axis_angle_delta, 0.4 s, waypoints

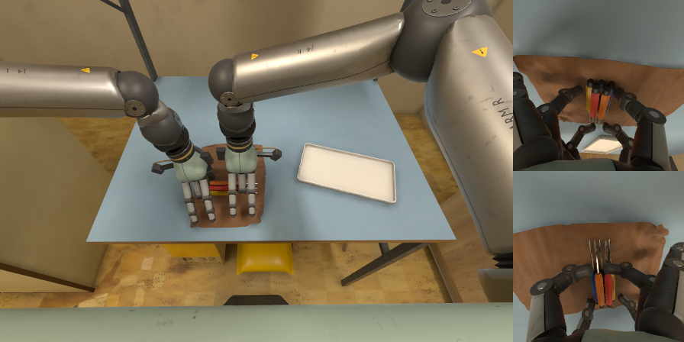R 467 29 25, -9 -4 -99, -100 2 9, 14, tips 0 -17 129, 23 101 130, 0 15 131, -23 102 129. L 459 125 23, 0 -24 -97, 100 0 0, 46, tips 0 33 145, 23 -103 129, 0 -31 147, -23 -103 129. Base. Camera 127 1 571, 57 -1 -82, -1 -100 0

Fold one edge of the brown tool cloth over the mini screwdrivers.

right position: 0.2 -0.3 1.8; gripper: 1.4; thumb: 0.0 0.0 0.0; index: 0.0 0.2 -0.2; middle: 0.0 0.0 0.0; ring: 0.0 0.0 0.0
left position: 0.0 0.0 0.0; rotation: 1.00 -0.07 -0.02 0.1; gripper: 4.7; thumb: 0.0 0.1 0.0; index: 0.0 0.1 0.1; middle: 0.0 0.1 0.0; ring: 0.0 0.0 0.0
base: 0.0 0.0 0.0
